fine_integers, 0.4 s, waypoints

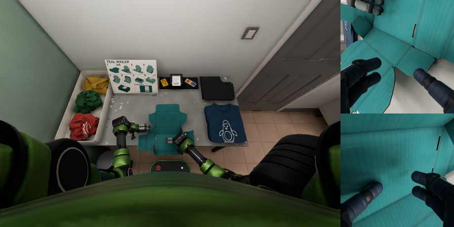R 321 -1 34, 16 54 -83, -10 84 53, 40, tips 0 -29 145, 12 28 147, -12 28 147. L 396 179 85, 12 -78 -61, -8 61 -79, 45, tips 0 32 146, 12 -30 147, -12 -30 147. Base. Head 0 65. Camera 90 2 1022, 43 0 -90, 0 -100 0
32110,-69,3409,-796,28372,8265,3984,0,-2889,14544,1151,2807,14708,-1152,2804,14666,39598,17924,8522,-1882,27504,-13415,4497,0,3167,14588,1152,-3038,14676,-1152,-3043,14678,0,0,0,15,11305

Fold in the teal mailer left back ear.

31956,-379,2579,-916,28409,8260,6625,0,-5590,14643,1152,2880,14710,-1152,2767,14667,43055,18778,5484,1973,26161,-15076,4489,0,3194,14592,1152,-3078,14698,-1151,-3078,14698,-7,-2,-4,12,11282
